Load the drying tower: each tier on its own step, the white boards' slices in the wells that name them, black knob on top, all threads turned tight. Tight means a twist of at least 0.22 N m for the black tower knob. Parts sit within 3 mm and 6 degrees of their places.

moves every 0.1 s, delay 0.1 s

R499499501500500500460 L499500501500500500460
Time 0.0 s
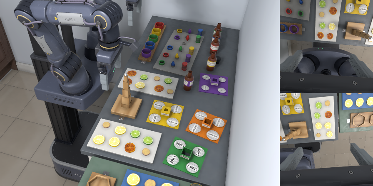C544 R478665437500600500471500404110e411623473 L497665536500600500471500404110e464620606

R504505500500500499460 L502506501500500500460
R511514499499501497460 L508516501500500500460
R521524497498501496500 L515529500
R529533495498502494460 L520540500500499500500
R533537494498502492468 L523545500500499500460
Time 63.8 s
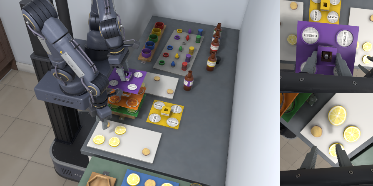C544 R463742448500600501556500417042e418624471 L488709487524597492471499404040e459625565

L499505501
hold
hold
L500506501
L500514501
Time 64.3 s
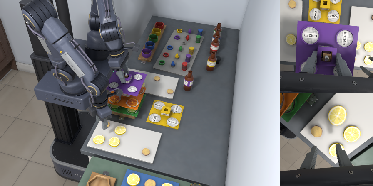C544 R463742448500600501556500417042e418624471 L488712487524597492471499404040e459625564

L499518501
L499517501
L499513501
L499510501500500500513
L500505501
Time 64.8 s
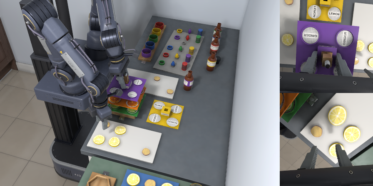C544 R463742448500600501556500417042e418624471 L488720487524597492471499404040e459627560

hold
hold
hold
hold
L499498502
L498490502
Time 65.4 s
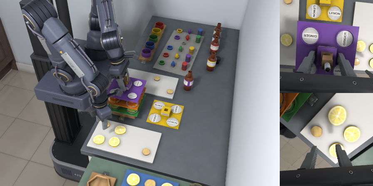C544 R463742448500600501556500417042e418624471 L488722487524597492471500404053e460627560

L499481502500499501500
L510475502500498502500
L524474502501497502500
L537484504501496503500
L545496507501495504500
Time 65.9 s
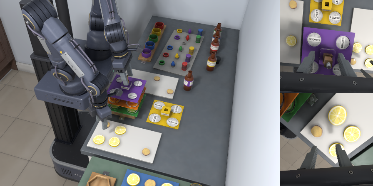C544 R463742448500600501556500417042e418624471 L492712488522597493473499404053e462626563

L545510512501494504500
L544518515501493504488
L541524516501493505500
L536527516500494505500
L534529518500494505500
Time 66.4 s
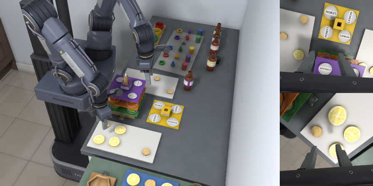C544 R463742448500600501556500417042e418624471 L516718493514599498485500401053e476631560

L533531520500494505500
L531532521500494504500
L528532523501494504500
L526533525500495504500
L524532526500495503500
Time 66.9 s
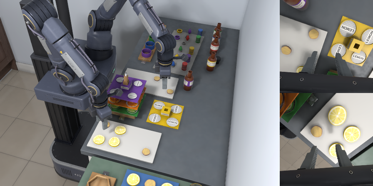C544 R463742448500600501556500417042e418624471 L534735504505600500496500400041e490638559

L516525522500496502500
L509518516500498502500
L503509509
hold
hold
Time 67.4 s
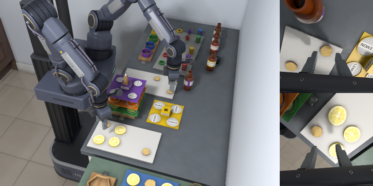C544 R463742448500600501556500417042e418624471 L542748513500600500501500400041e499644560

hold
L500508500
L500516500500499499497
L499517501
L499513501
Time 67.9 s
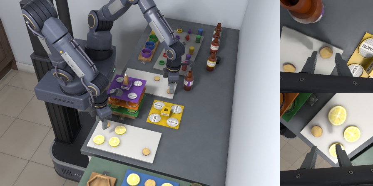C544 R463742448500600501556500417042e418624471 L542751513500600500502500400041e499645559

L499508501
hold
hold
L499499502500500500497
hold
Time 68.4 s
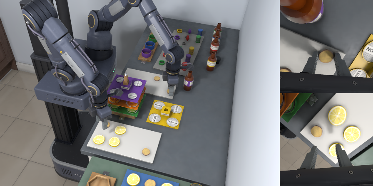C544 R463742448500600501556500417042e418624471 L542755513501600500502500400038e500647558

L500499501500500500497
hold
L499497501
R500495505 L497488500499500500497
R502493509 L493478498
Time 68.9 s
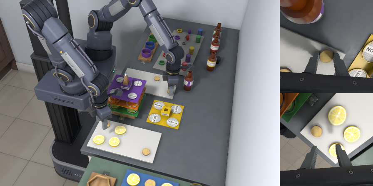C544 R463742448500600501556500417042e418624471 L542755513501600500502500400033e500647558

R504501517499499500500 L486467494
R506512522 L479459491
R505516519 L475456489
R503515514 L473456489
R501509508 L471458488
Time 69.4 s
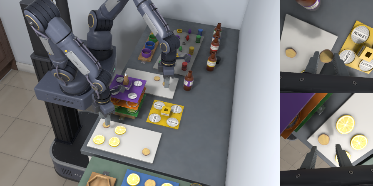C544 R466745456500600500557500418042e421624470 L534737509501600499502499400032e491638562

R500502503500500499500 L469460488
R499499501 L465464486
L462471485
L458481482
L458493482
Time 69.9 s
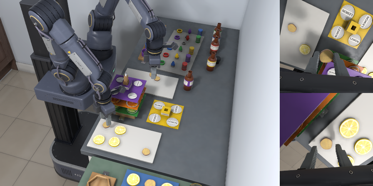C544 R466747458501600500557500418042e423624470 L516717501501600499502499400032e479630565

L466503486
L479509491
L490507496
L496503500
hold
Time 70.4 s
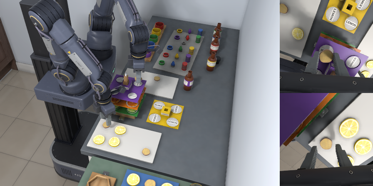C544 R466748458501600500557500418042e424624470 L501718494501600500502500400032e473629561

hold
R500508501 L500505501
R500516501500501500497 L500511501500500501500
R500518502 L500513501
R499513502500500500500 L500510501
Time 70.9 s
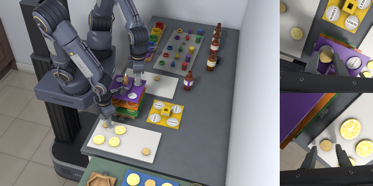C544 R466751458500600500556500417042e428625469 L501721494500600500502500400032e473630561

R499506501 L499505501
R499501501
hold
R500499501500500500497 L499499502500500500508
hold
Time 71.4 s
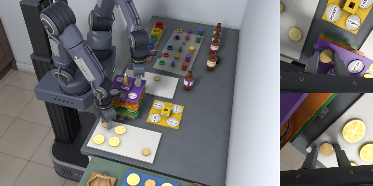C544 R466755458500600500556500417039e433626467 L502723494500600500502500400032e474630560

R499500501500500500497
hold
R499499501500500500497
hold
R500497501 L500498501
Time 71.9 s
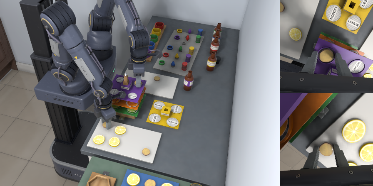C544 R466755458500600500556500417033e433626467 L501723494500600500502500400040e474630560

R500488501 L501491503500501499500
R500476502500500500497 L504484509500503499500
R500462503 L512483522500506500500
R501452505 L521487535500509500500
R503448508 L526498542500511500500
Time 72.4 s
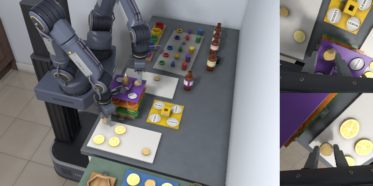C544 R466745458500600500556500417032e421624470 L504718498500600500498500400040e474628564

R504448511 L527510544500513500500
R507451517 L526520542500514500500
R510456525 L523526540500514500500
R513470535 L521531538500514500500
R514486540 L518534535500513500500
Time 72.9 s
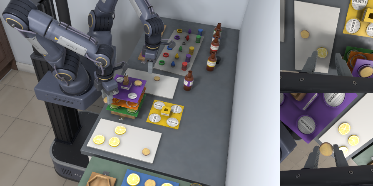C544 R470719466500600500556500417032e400626474 L518725521500600500474500404040e482627578

R511500535 L515538532500512499500
R507507524500500500500 L512538528500511499500
R503507513 L508532522500508500500
L505524515500505500500
L502512507
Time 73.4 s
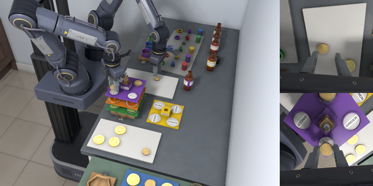C544 R475718481500600500556500417032e405625472 L526745536499600500454499411040e492631580

hold
hold
hold
L499508500
R499500501 L499516500501501499497
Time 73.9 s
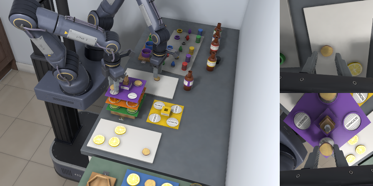C544 R475718481500600500556500417032e405625472 L527748538500600500452500412040e493632580

R500505501 L500517500
R500511500 L499513500500500500500
R500512500 L499507501
R499510501500500500508 L499502501499500500497
R499505501
